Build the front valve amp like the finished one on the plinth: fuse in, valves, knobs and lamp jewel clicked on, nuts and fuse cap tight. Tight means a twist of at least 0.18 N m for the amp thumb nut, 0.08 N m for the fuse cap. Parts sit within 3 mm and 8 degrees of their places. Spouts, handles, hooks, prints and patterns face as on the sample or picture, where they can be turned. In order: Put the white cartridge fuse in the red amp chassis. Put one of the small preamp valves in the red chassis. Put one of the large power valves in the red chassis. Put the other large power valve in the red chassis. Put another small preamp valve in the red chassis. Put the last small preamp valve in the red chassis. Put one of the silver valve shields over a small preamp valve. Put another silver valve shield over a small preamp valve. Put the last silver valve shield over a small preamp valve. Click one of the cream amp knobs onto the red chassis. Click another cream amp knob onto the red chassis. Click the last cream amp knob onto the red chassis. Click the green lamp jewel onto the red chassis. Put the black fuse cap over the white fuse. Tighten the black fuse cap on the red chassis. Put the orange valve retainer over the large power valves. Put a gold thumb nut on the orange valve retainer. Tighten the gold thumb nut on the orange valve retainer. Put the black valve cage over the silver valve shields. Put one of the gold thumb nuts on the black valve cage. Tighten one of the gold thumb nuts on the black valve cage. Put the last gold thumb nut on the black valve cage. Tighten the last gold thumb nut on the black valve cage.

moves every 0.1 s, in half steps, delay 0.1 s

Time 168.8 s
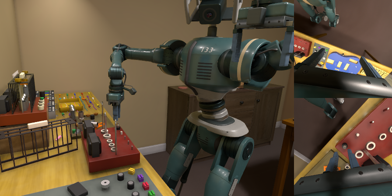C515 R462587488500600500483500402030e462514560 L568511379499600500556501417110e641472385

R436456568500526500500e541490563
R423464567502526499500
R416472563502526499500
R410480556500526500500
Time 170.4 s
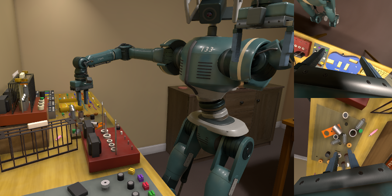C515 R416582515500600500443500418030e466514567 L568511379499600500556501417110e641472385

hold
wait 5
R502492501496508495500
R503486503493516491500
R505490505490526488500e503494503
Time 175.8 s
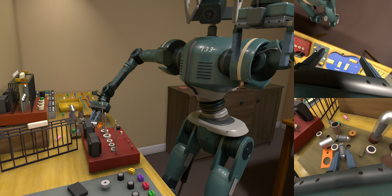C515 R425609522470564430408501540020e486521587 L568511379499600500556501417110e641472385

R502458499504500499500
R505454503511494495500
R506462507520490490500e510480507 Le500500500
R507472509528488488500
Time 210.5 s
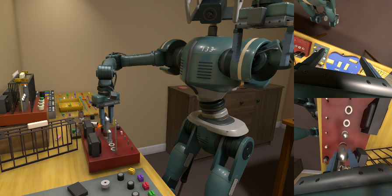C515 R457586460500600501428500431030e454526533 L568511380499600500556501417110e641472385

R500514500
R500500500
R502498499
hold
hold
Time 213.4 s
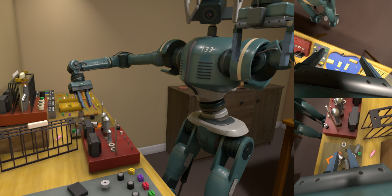C515 R423584503539583460428501431029e464528563 L568511380499600500556501417110e641472385

R472578535490500493500
R482572524495500495500
R491560513
R497546503
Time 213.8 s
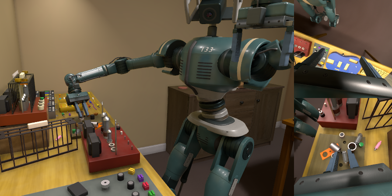C515 R418598509543579456428501431029e462535556 L568511379499600500556501417110e641472385

R500526500
R500512500500500500500
hold
R499502498
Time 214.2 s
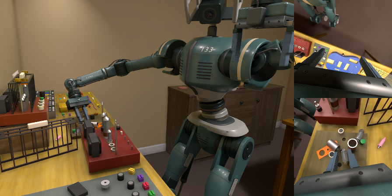C515 R418602509543579456428500431029e462537555 L568511379499600500556501417110e641472385

hold
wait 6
R501514502
R499528502
R500536500
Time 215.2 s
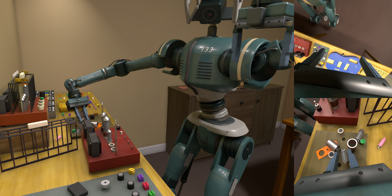C515 R418604509543579456428500431029e462538554 L568511379499600500556501417110e641472385

R500530500
R500518500
R500506500
hold
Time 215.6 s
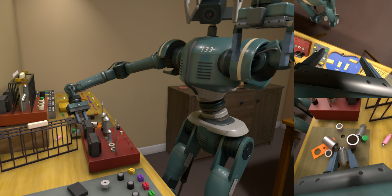C515 R418609509543579456428500431029e462540552 L568511379499600500556501417110e641472385

R500500500501500502471
hold
hold
hold
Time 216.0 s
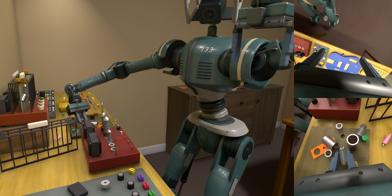C515 R418609509542579456428500431020e462540552 L568511379499600500556501417110e641472385

R500496500
R500480500
R501458502502500501500e502470522
R505440509508500508500
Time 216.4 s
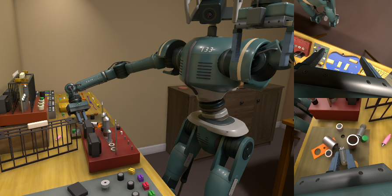C515 R418607509542579456428500431019e462537554 L568511379499600500556501417110e641472385

R511436518517500516500
R515448525522500521500
R516466527525500524500
R516482527528500525500
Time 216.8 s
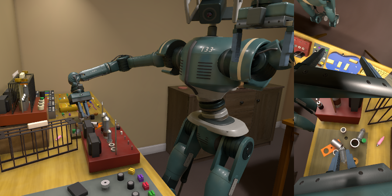C515 R420595513532589467428500431019e467528567 L568511379499600500556501417110e641472385

R516488527528500525500
R516492527528500525500
R516494527526500526500
R518498526525500524500
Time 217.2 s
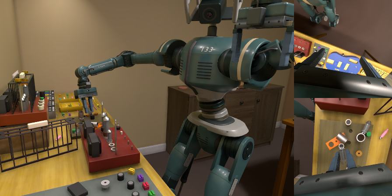C515 R424593518514598486428500431019e472523574 L568511379499600500556501417110e641472385

R518500526527500523500
R516502527528500525500
R516504527528500525500
R518506528528500525500
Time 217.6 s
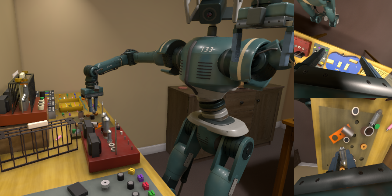C515 R427593524495600506427500431019e475522578 L568511379499600500556501417110e641472385

R518508526528500525500
R516508527528500525500
R516510527528500525500
R516512527526500526500
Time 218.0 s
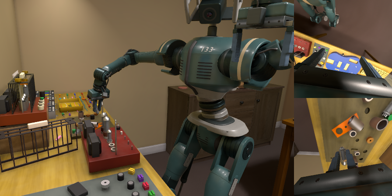C515 R431594530477594525427501431019e476522579 L568511379499600500556501417110e641472385

R518512526526500526500
R518514526528500525500
R518516526528500525500
R516518527528500525500
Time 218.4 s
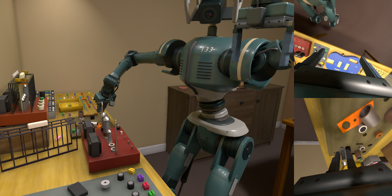C515 R435597535460581543427501431019e475525578 L568511379499600500556501417110e641472385

R515520525525500524500
R514524521523500523500
R513526517519500517500
R507520510511500509500
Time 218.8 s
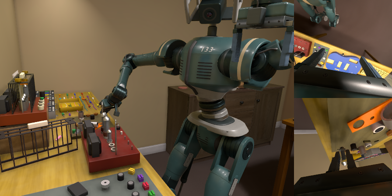C515 R438602540448565556427500431019e473531574 L568511379499600500556501417110e641472385

R502510506
R501504502
R500502500
hold
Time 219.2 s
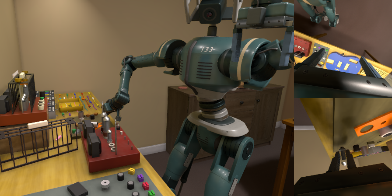C515 R438604541446561558427501431019e473532573 L568511379499600500556501417110e641472385

hold
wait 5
R500506500
R500512500
R500514500e494500493
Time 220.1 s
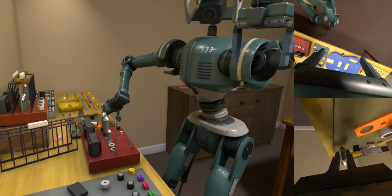C515 R438604541446562558427501431019e472532573 L568511379499600500556501417110e641472385

R502510499
hold
R500502500500500500511
hold
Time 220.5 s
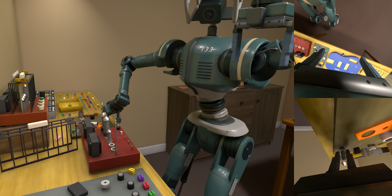C515 R438606541446562557427501431020e472532572 L568511379499600500556501417110e641472385

hold
hold
R500498500
R500488500495502495500
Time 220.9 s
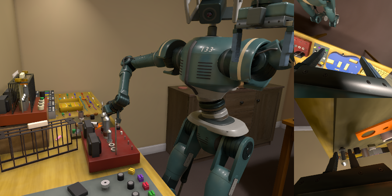C515 R438606541446562557427501431030e472532572 L568511379499600500556501417110e641472385

R500476500487504489500
R500472500481506483500
R500476500477508477500
R500480500475508476500
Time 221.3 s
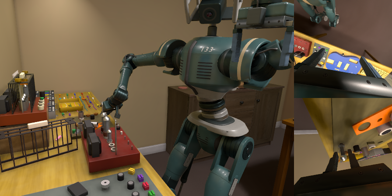C515 R438602541454572552425500434030e476526578 L568511379499600500556501417110e641472385

R502484499473508478500
R502486499473508478500
R500488500473506478500
R500488500473506478500
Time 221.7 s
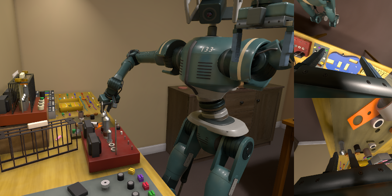C515 R439598541470587539421501438030e481521583 L568511379499600500556501417110e641472385

R500490500473508478500
R499490498472508481500
R500490500472508481500
R502492501472508481500
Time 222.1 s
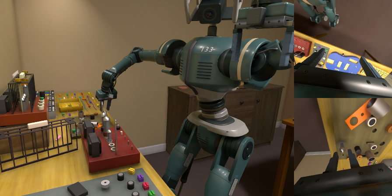C515 R439596541485597521418500442030e486517587 L568511379499600500556501417110e641472385

R502492499472508481500
R499494498477506484500
R499496498482504488500
R500500500490502493500
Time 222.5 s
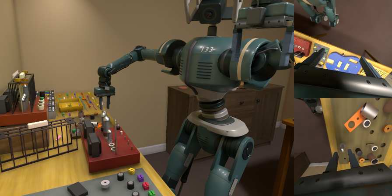C515 R439595540498600504416501446030e489516589 L568511379499600500556501417110e641472385

hold
R500502500
R502502499
hold
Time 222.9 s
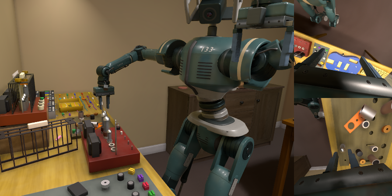C515 R439595540500600501415501447030e489516589 L568511379499600500556501417110e641472385

hold
hold
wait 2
R500520500
R502538499
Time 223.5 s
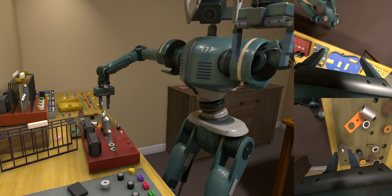C515 R439596540500600501415501447030e489516589 L568511379499600500556501417110e641472385

R501546498
R502542499
R500526500
R500510500
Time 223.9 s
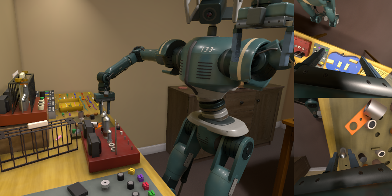C515 R439604540500600501415501447030e486518587 L568511379499600500556501417110e641472385

hold
R500500500500500500470
R500498500
hold
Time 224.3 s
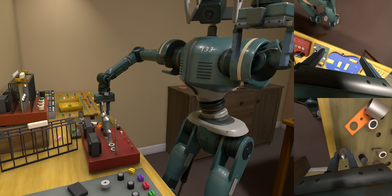C515 R439605540500600501415501447020e486518587 L568511379499600500556501417110e641472385

hold
R500496500
R499478498
R502456493
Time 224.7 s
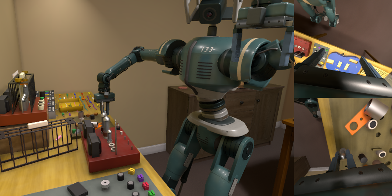C515 R439603540500600501415501447020e487517588 L568511379499600500556501417110e641472385

R509432473500502500500
R518420451500504500500
R525418435500504500500
R535426424500504500500
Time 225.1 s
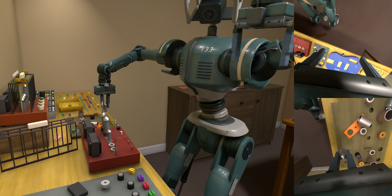C515 R442587531500600501414500449020e487516588 L568511379499600500556501417110e641472385

R541434416500504500500
R544442411499506498500
R543448409499506498500
R542452407500506500500e442508448
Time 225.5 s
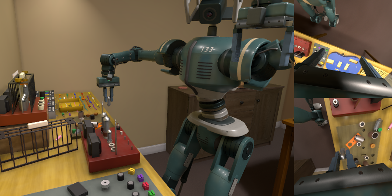C515 R451575513500600501412500452020e479519582 L568511379499600500556501417110e641472385

R541458403500506500500e436504435 Le501498498
R538464400500506500500e432504419
R531470396499506498500e432506407
R524474394499506498500e437500401
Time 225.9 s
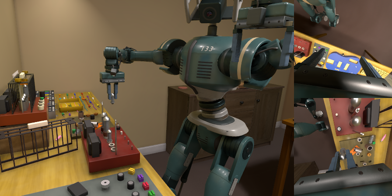C515 R459567492500600501410501456020e465520565 L568511379499600500556501417110e641472385

R519480391498506501500
R516486387498506501500
R510494387498506501500
R506504388500506500500
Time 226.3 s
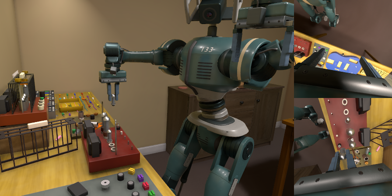C515 R462564469500600501408500460020e455520542 L568511379499600500556501417110e641472385

R507518390500506500500
R508532394498506501500
R509554406498504501500
R509572423498504501500
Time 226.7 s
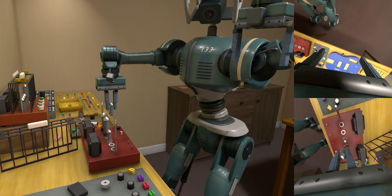C515 R464570447500600501407501464020e453523519 L568511379499600500556501417110e641472385

R507582450
R503582474
R502570491
R499552498
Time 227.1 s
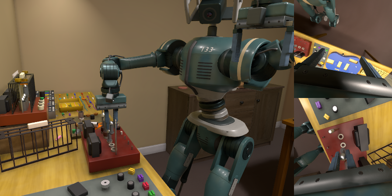C515 R465586439500600501406500465020e455531513 L568511379499600500556501417110e641472385

R500530500
R500514500
hold
R500502500
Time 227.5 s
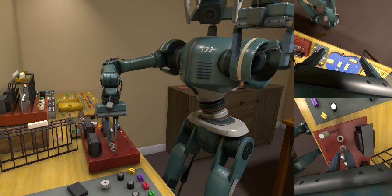C515 R465590439500600500406500465020e455533513 L568511379499600500556501417110e641472385

hold
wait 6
R500510500
R500518500
R501522502
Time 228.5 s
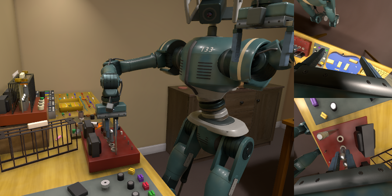C515 R465592439500600500406500465020e456534513 L568511379499600500556501417110e641472385

R500520500
R500520500
R500520500
R500522500
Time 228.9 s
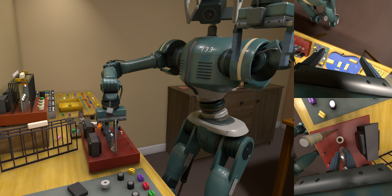C515 R465595439500600500406500465020e456535513 L568511380499600500556501417110e641472385

R500528500
R500530500
hold
hold
R500514500
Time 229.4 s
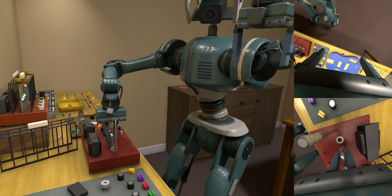C515 R465595440500600501406500465020e456535513 L568511380499600500556501417110e641472385

R500500500
R500498500
hold
hold
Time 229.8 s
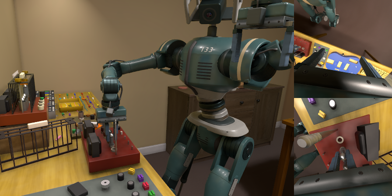C515 R465595440500600501406500465020e456535513 L568511379499600500556501417110e641472385

hold
R500498500500500500511
hold
hold
hold
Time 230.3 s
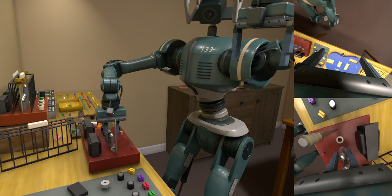C515 R465595440500600501406500465031e456535513 L568511379499600500556501417110e641472385

R500496500
R500478500
R500456500
R494434508499502498500
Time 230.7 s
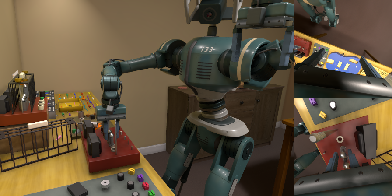C515 R465590440500600501406500465031e455533513 L568511379499600500556501417110e641472385

R482424516498504499500
R462426534496506499500
R442440552493508498500
R427456564491510496500
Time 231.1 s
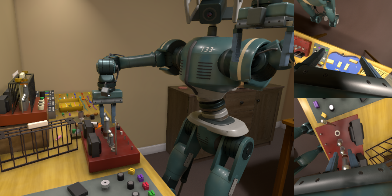C515 R458575446501600497405500469031e454526522 L568511379499600500556501417110e641472385

R420472570489512497500
R417488573489512497500
R417500573489512497500
R417512573489512497500e516500572
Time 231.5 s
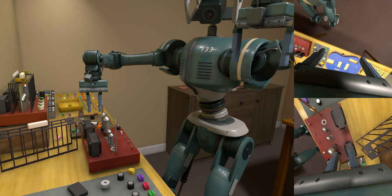C515 R441572461503599489403500477031e455525539 L568511379499600500556501417110e641472385

R418524571489512497500e518502565
R422538570489512499500e517506551
R427552566491512498500
R435566558491510498500
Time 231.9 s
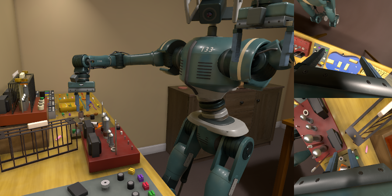C515 R424579476503598481401500485031e459526551 L568511379499600500556501417110e641472385

R447580546494508500500
R463584531496506501500
R478582519496504501500
R491566507
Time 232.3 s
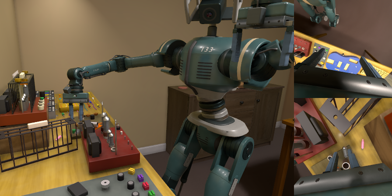C515 R416596483503597477401500490031e460532553 L568511379499600500556501417110e641472385

R499550502
R500528500
R500514500
hold
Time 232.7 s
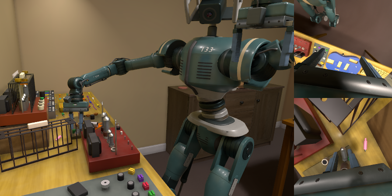C515 R415603483503597476401500490031e461535552 L568511379499600500556501417110e641472385

hold
R500500500
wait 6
R500514500
R500528500
R500536500
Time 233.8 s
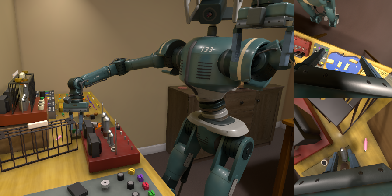C515 R415605483502597476400500490031e461536552 L568511379499600500556501417110e641472385

R500530500
R500518500
hold
hold
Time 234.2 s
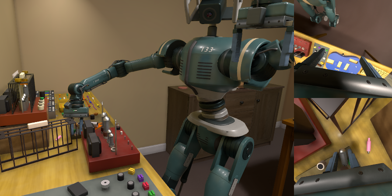C515 R415610483502597476401500490031e461537551 L568511379499600500556501417110e641472385

R500500500500500500469
hold
hold
hold
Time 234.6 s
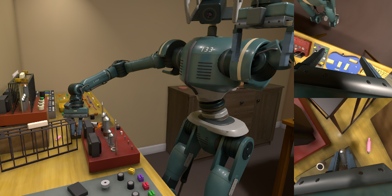C515 R415610483502597476401500490020e461537551 L568511379499600500556501417110e641472385

R500496500
R500480500
R501460502
R503444512500498500500
